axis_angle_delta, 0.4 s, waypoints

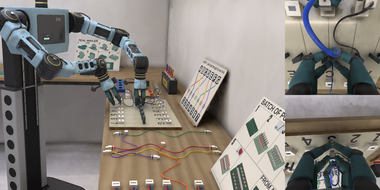R 393 174 51, 36 30 -88, -54 84 7, 4, tips 19 -10 131, 19 10 131, -19 13 132, -19 -13 132. L 494 251 39, 0 0 -100, -54 84 0, 0, tips 18 7 130, 19 -10 131, -19 -9 130, -19 8 130. Base. Camera 1314 -1292 509, -45 86 -24, 88 47 3

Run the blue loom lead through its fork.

right position: 0.1 0.0 -0.9; rotation: -0.33 0.94 -0.01 0.1; gripper: 0.4; thumb: 0.0 0.1 0.0; index: 0.0 -0.1 0.0; middle: 0.0 -3.7 -2.5; ring: 0.0 3.7 -2.5
left position: 0.0 0.0 0.0; gripper: 0.0; thumb: 0.0 -0.5 -0.1; index: 0.0 1.3 -0.6; middle: 0.0 0.7 -0.3; ring: 0.0 -0.6 -0.3
base: 0.0 0.0 0.0
